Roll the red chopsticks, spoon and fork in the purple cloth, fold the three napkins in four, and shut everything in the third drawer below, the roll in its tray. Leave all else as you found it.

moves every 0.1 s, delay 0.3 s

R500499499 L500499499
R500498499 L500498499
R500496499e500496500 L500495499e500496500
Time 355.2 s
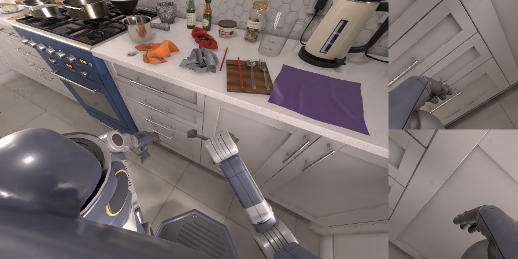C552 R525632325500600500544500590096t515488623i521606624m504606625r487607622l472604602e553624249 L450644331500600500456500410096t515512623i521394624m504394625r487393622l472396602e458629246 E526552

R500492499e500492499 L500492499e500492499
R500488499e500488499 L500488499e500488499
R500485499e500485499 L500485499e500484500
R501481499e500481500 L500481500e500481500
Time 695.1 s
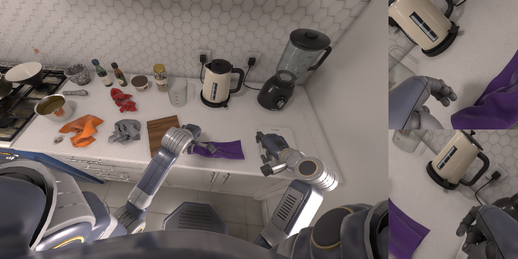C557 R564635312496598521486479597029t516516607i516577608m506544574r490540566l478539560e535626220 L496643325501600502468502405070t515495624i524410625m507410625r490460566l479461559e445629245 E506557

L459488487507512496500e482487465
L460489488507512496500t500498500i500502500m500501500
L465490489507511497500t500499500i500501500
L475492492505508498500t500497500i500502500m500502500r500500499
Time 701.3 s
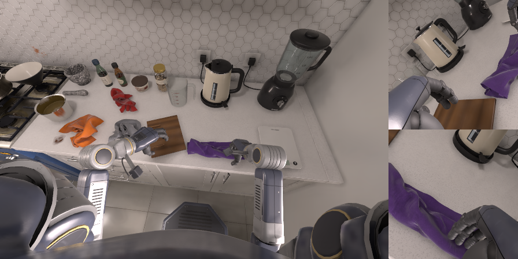C557 R539649309485598487505514599040t515519624i521574625m504574625r488575621l472577609e541626219 L462632316517596520440526425061t515491624i524415625m507415626r490460566l478461560e431621218 E506557

R501506502
R501504505
R501501507
R501499509
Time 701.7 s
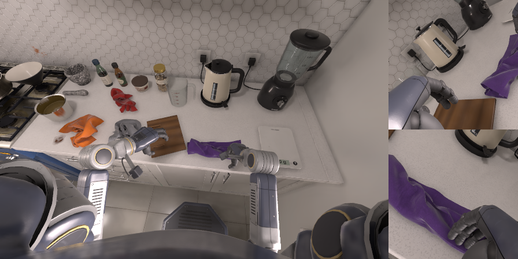C557 R538654308485598487506514599040t515519624i521574625m504574625r488575621l472577609e539625215 L462632316517596520440526425061t515491624i524415625m507415626r490460566l478461560e431621218 E506557

R501498510
R501498509
R501499509
R501500509
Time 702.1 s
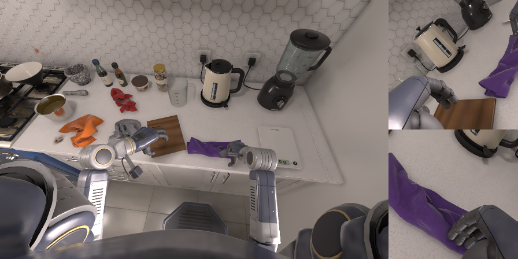C557 R538655311485598487506514599040t515519624i521574625m504574625r488575621l472577609e541626218 L462632316517596520440526425061t515491624i524415625m507415626r490460566l478461560e431621218 E506557

R500499509
R500499509
R501499509
R501500509
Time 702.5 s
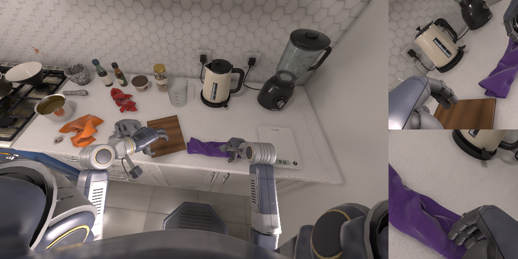C557 R538655315485598487506514599040t515519624i521574625m504574625r488575621l472577609e545628223 L462632316517596520440526425061t515491624i524415625m507415626r490460566l478461560e431621218 E506557

R501500507
R501499504
R500499501
R500500500
